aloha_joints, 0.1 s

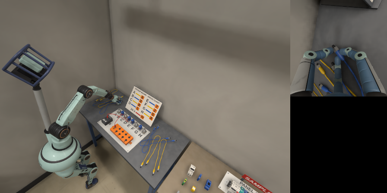R joints -21 44 83 -69 20 -93, 682 193 9, 64 -6 -77, -76 9 -64, 18, tips 0 -24 147, 13 4 146, -13 4 146. Torso joints 262. Base. Camera -3 -928 1191, 55 54 -64, 74 -67 7
[-0.364, 0.769, 1.448, -1.201, 0.356, -1.619, 0.13, 0.000, -0.024, 0.147, 0.013, 0.004, 0.146, -0.013, 0.004, 0.146, 0.262, 0.000, 0.000, 0.000]

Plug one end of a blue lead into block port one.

[-0.366, 0.742, 1.450, -1.137, 0.368, -1.687, 0.03, 0.000, -0.024, 0.147, 0.004, 0.004, 0.143, -0.005, 0.007, 0.143, 0.262, 0.000, 0.000, 0.000]
